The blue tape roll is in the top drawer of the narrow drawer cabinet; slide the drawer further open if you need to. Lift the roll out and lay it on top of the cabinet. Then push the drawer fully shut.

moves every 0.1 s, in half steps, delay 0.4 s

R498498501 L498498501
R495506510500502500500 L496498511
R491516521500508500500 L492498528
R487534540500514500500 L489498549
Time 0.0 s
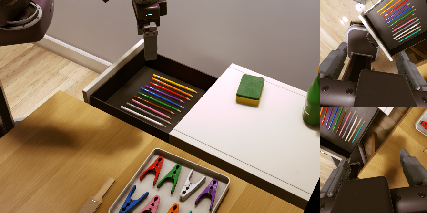C544 R491681487500600501518501402094e439581506 L484680568499600500519501402094e429589593

R483552560499520498464 L488498566
R479566571499526498500 L486500576
R479570574502528499500 L486500576
R479572576502528499500 L486498576
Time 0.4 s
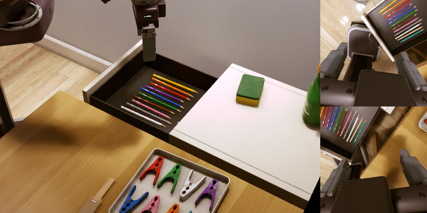C544 R490683488499600501515501401094e439582507 L484680571499600501519501402094e429588595

R478570575502528499500 L488498574
R476570576502528499500 L486498576
R479572576502528499500 L486498576
R479572576502528499500 L488498566
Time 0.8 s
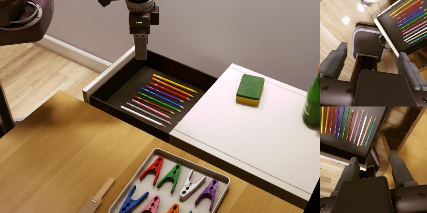C544 R486699505499600500494500400058e444584511 L481680588499600500519500402094e425585602

R479572576502528499500 L489498552
R479572576502528499500 L493498532
R478570575503528497500 L498498513
R478572572503526497500
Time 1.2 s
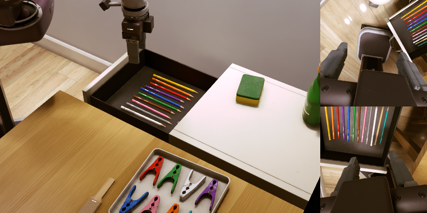C544 R482715521499600499473499404058e454592519 L479680604499600499519500402094e422583609

R478572566502524499500
R481570554502518499500e523566560
R485568537500510497500e520566544
R486560523502504499500e516560531 L497500500
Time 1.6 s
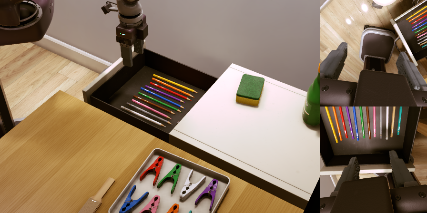C544 R477731537499600500453499412058e463603532 L478680610499600500519500402094e421582611

R480552517
R478534517
R473514518
R466502522
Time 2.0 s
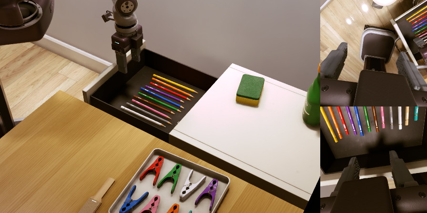C544 R473747547500600499444499417058e469618545 L478680610499600500519500402094e422582611

R461498526
R458500525
R461500523
R473498515
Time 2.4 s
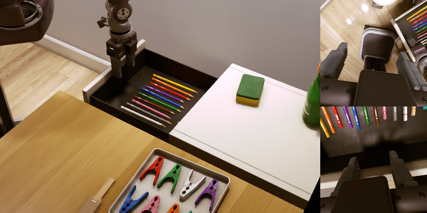C544 R467754551500600500443500418058e469626551 L478680610499600500519500402094e422582611

hold
hold
hold
R498500501
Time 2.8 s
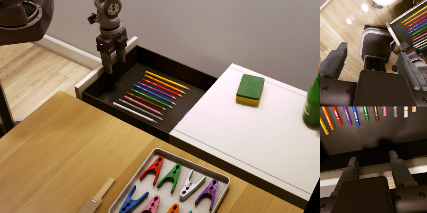C544 R460754556500600500443500418058e464626559 L478680610499600500519500402094e422582611

hold
L496496498
hold
R499498498
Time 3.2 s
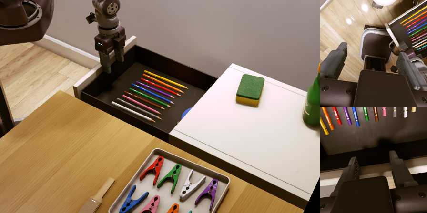C544 R459754557500600500443500418058e464626560 L478680610499600500519500402094e422582611

hold
hold
R508490493
R519480486
R539468472502494496500
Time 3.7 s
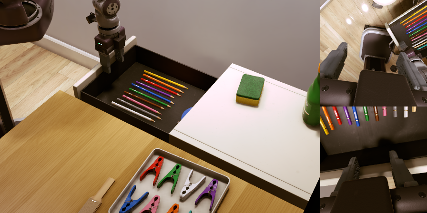C544 R459754557500600500443500418058e464627560 L477680610499600500519500402094e421582611

R557464459503488492500
R564470452504480486500
R563480453501476480500
R561484455500476476500
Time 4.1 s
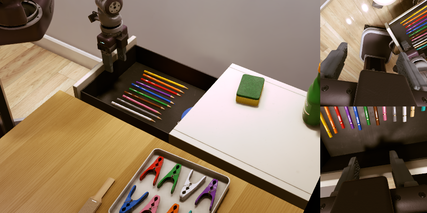C544 R461752556500600500443500418058e464624557 L477680610499600500519500402094e421582611

R560484456499474474500
R557486459496476474500
R557486459495476473500
R557486459492478472500
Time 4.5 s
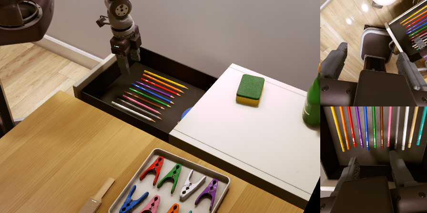C544 R476745545511599504458508410058e469618544 L478680610499600500519500402094e421582611

R557486459489480472500
R557488459488480474500
R558492460486482472500
R562504462486484472500
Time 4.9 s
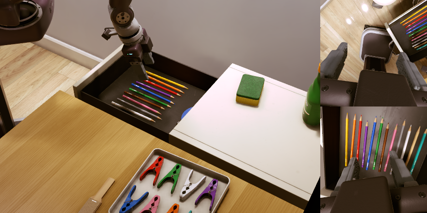C544 R487743537527596506475513404058e471618533 L478680610499600500519500402094e421582611

R568518465486486472500
R567536474489490472500
R559548483492494475500
R540542492494496481500
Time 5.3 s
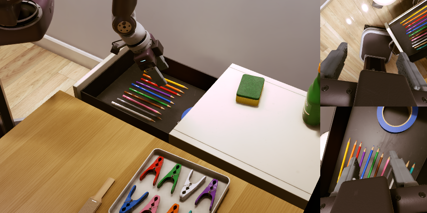C544 R500741528544590504492508401058e472619525 L478680610499600500519500402094e421582611

R521530497498498489500
R508514501499500493500
hold
hold
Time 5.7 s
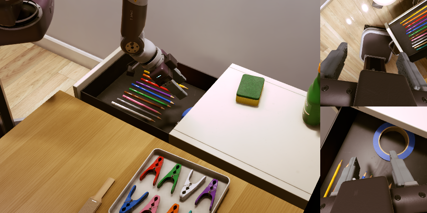C544 R515750522561579501501500400058e477633521 L478680610499600500519500402094e421582611

hold
hold
hold
hold
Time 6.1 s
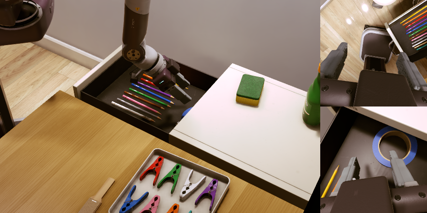C544 R517753521564577501502499400058e479639521 L477680610499600500519500402094e421582611

hold
R506508500
R513520500
R521532497500502500500
R527540495
R530544495
R527542495
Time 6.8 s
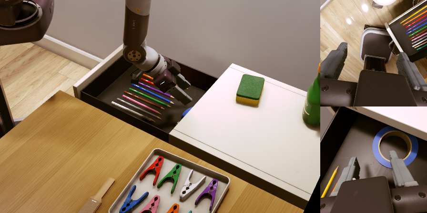C544 R519754521564577501502499400058e479640521 L477680610499600500519500402094e421582611

R523532496500502500500
R517524498
R513516500
R508510501
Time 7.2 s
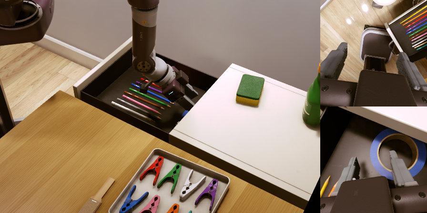C544 R525764520564577500501500400058e480649520 L478680610499600500519500402094e421582611

R504504502
hold
hold
R499498498500500500460
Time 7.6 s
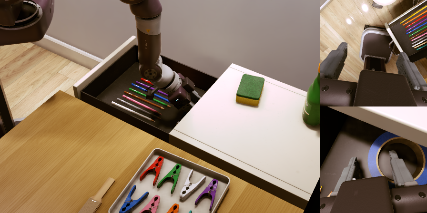C544 R529770520564577500500500400058e481656520 L478680610499600500519500402094e421582611

R499498498500500500460
R498498501500500500460
R498498501500500500478
R498496501
R497484500
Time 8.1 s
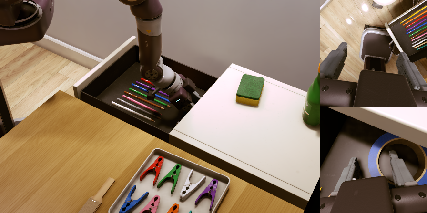C544 R529770520564577500500500400051e481657520 L478680610499600500519500402094e421582611

R491472505
R470466518499496498500
R449464533499490498500
R436462542500488500500
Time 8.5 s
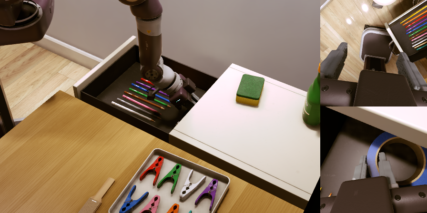C544 R529770520564577500500500400021e481657520 L478680610499600500519500402094e421582611

R433454545500488500500
R446432536502490499500
R469412522502492499500e489416512 Le503502500
R485402510
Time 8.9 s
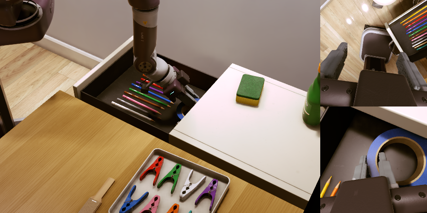C544 R523763524564577502503499400021e480650522 L478680610499600500519500402094e421582611

R495404504
R500426500
R502448499
R502474499
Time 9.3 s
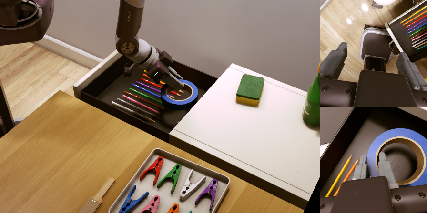C544 R512749531564576506510500401021e477635527 L477680610499600500519500402094e421582611

hold
hold
R498496501
R500496500
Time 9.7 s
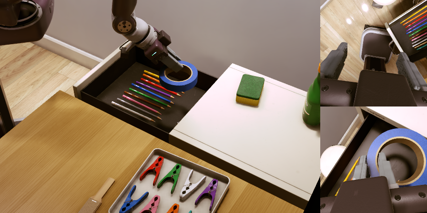C544 R511733531564576507511500401021e472619527 L477680610499600500519500402094e421582611

R506498489500504500500
R517498474498508501500
R535496451497512500500
R549496431499516498500
R555496420499518498500
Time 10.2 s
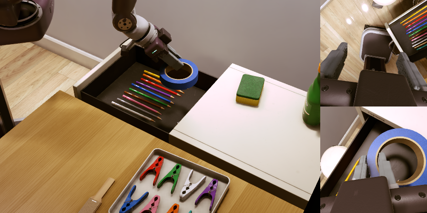C544 R512732531564576507511500401021e472618527 L478680610499600500519500402094e421582611

R556494418497518500500
R556494418498520501500
R557494419500520500500
R555494420499518498500
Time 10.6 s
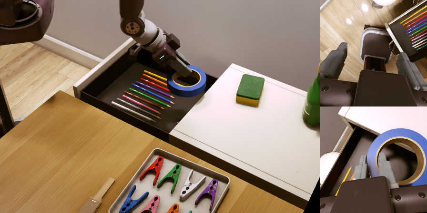C544 R519732521564577501502500400021e473619520 L478680610499600500519500402094e421582611

R552498426499516498500
R536516447500512497500
R519532470
R506532489499502498500
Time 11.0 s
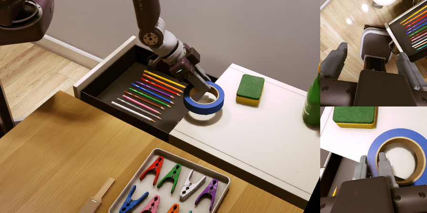C544 R532732503563577492488500401021e475621510 L478680610499600500519500402094e421582611

R499524498
R498514501
R498508501500500500537
hold
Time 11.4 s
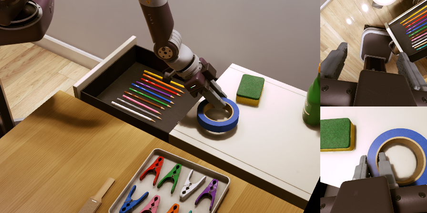C544 R541736491563577487480500402021e477627504 L478680609499600500519500402094e421582611

hold
hold
hold
hold
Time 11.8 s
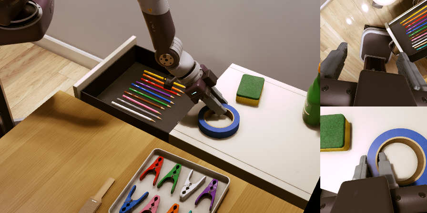C544 R541740491563576487480500402021e478631504 L478680610499600500519500402094e421582611

hold
R490482504
R478466506
R462448511501502502500
R450440519503502503500
R433458539508502506500
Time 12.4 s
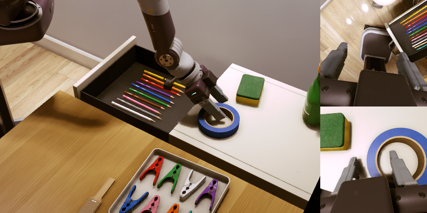C544 R541740491563576487480500402058e478631504 L478680610499600500519500402094e421582611

R422484557512504511500
R416500568515504514500
R414510572517506514460
R411514574517506514460
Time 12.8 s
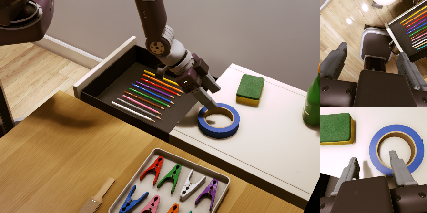C544 R535732493563577487479500402058e474620506 L478680609499600500519500402094e421582611

R411512574516506515460
R413512573516506518474
R411512574517506517500
R409514576517506517500
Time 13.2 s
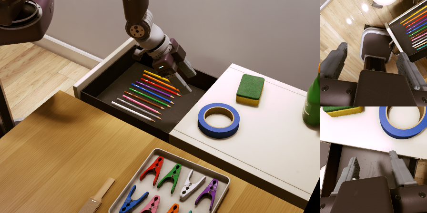C544 R516729507555583493475509404057e470613512 L478680610499600500519500402094e421582611

R414512575514508517500
R413512573514508517500
R411512574516508518500e492506568 Le500502500
R411512574514508517500
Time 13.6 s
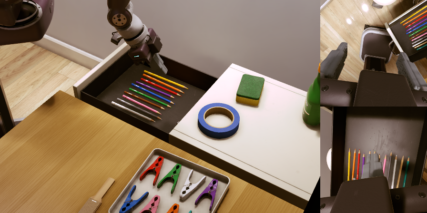C544 R497732523545589501468516407000e467611522 L478680610499600500519500402094e421582611

R411512572512508516500
R410510573513506515500
R410510573513506515500
R413512573513508515500
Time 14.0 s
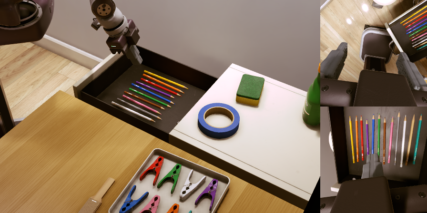C544 R478735539534594507460522411000e465611536 L478680610499600500519500402094e421582611

R416516570513508515500
R434534555510506512500
R458554534508504509500
R486562512
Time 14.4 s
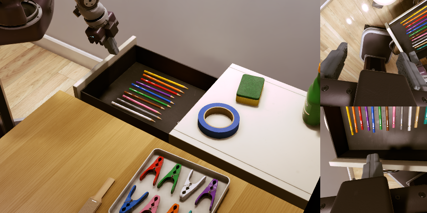C544 R460737555525596513452524416000e457614555 L477680610499600500519500402094e421582611

R507560496
R518538484499500498500
R529516478499502496500
R539504472498502494500
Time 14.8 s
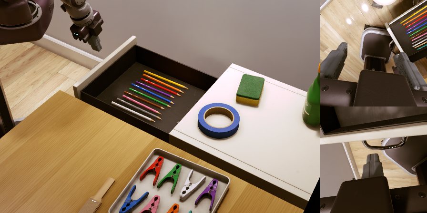C544 R446745566518597518445525420000e448622570 L477680610499600500519500402094e421582611

R549500465496502493500
R569500451495502491500
R585500439494504490500
R593500436494504487500
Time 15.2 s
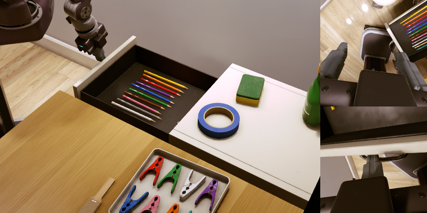C544 R449754565518597518445525420000e455632569 L478680610499600500519500402094e421582611

R591500437493504485500
R591500437491506487500
R591500437492506488500
R593498436494504487500
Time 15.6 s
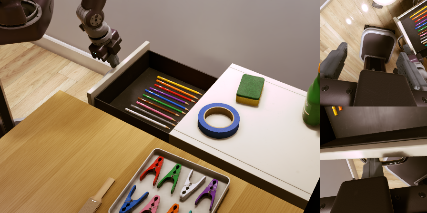C544 R462754556523596515445526420000e466632554 L477680610499600500519500402094e421582611

R593498436493504485500
R590498436491506487500
R591498437491506487500
R591496437493504485500
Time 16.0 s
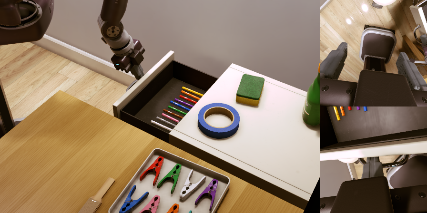C544 R485755540533594509445527421000e474632537 L477680610499600500519500402094e421582611

R588496440494504487500
R573496447494504490500
R554496461495502491500
R537496473496502495500
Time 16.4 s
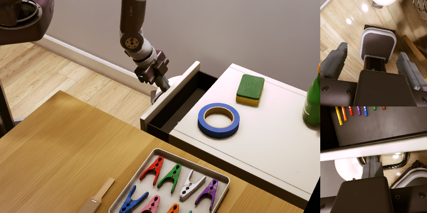C544 R505755526542591503445528421000e477633524 L478680610499600500519500402094e421582611

R527496482
R522496483497502497500
R517498486
R509498492
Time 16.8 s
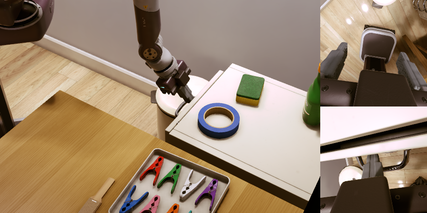C544 R520755516549587499446529421000e479636516 L478680610499600500519500402094e421582611

R509498495499500498500
hold
hold
R495492504
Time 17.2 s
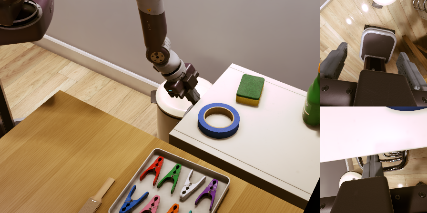C544 R526755512550587497446528421000e480637514 L477680610499600500519500402094e421582611

R481482514500500500540
R452466531501498510540
R432450543502498517540
R427438547503496524540
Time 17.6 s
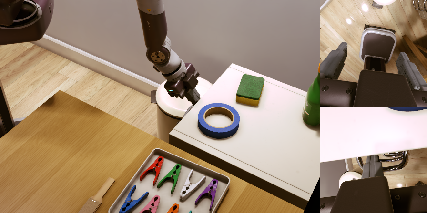C544 R526755512549587497446528421000e480637514 L477680610499600500519500402094e421582611

R432438543503494531536
R448452532502494527500
R465468520503496519500
R481484511
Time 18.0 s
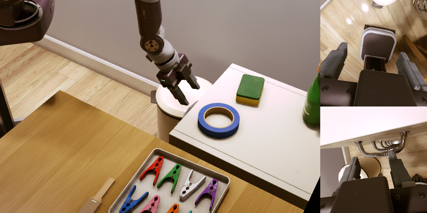C544 R518748517544590498445525420058e477628518 L478680609499600500519500402094e421582611

hold
R496498501500500503500
hold
hold
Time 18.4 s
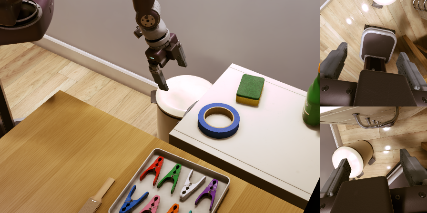C544 R507738524528596501444517419094e472615522 L477680610499600500519500402094e421582611

hold
hold
hold
hold
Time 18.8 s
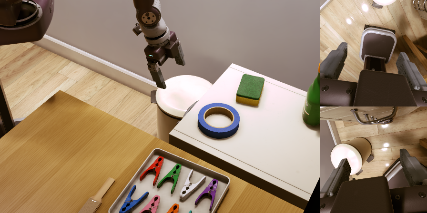C544 R506737525526597501444516419094e471614523 L478680610499600500519500402094e421582611

hold
hold
hold
hold
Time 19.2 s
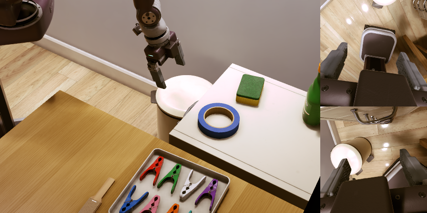C544 R506737525526597501444516419094e471614523 L478680610499600500519500402094e421582611

hold
hold
